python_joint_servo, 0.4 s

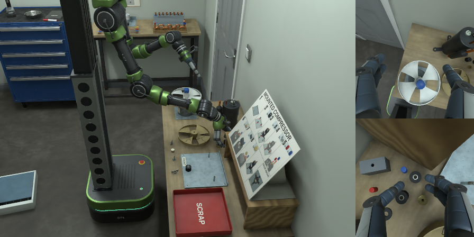R joints 15 14 66 25 -36 105, 647 -387 867, 28 -41 -87, -82 -58 0, 42, tips 0 -30 145, 12 29 146, -12 29 147. L joints -27 0 123 17 -76 117, 519 14 1100, 52 8 -85, 16 -99 0, 120, tips 0 69 146, 12 -68 147, -12 -68 147. Torso joints 771. Base. Camera 275 -1729 2017, 7 81 -59, 100 -8 1
right.servo_j([0.255, 0.245, 1.151, 0.431, -0.625, 1.830])
right.gripper.move(0.042)
right.move_thumb(0.000, -0.030, 0.145)
right.move_index(0.012, 0.029, 0.146)
right.move_middle(-0.012, 0.029, 0.147)
left.servo_j([-0.468, -0.003, 2.142, 0.294, -1.322, 2.044])
left.gripper.move(0.120)
left.move_thumb(0.000, 0.069, 0.146)
left.move_index(0.012, -0.068, 0.147)
left.move_middle(-0.012, -0.068, 0.147)
torso.move(0.771)
base.move(0.000, 0.000, 0.000)

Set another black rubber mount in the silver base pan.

right.servo_j([0.279, 0.313, 0.977, 0.534, -0.541, 1.701])
left.servo_j([-0.469, -0.003, 2.143, 0.293, -1.323, 2.044])
